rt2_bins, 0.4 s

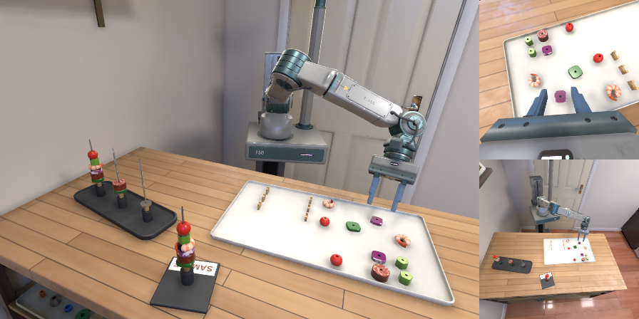R 621 256 66, 50 -29 -82, -51 -86 0, 47. Camera 1259 -88 471, -90 -5 -42, -7 100 3

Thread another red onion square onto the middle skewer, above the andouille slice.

0 128 128 107 128 128 130 156
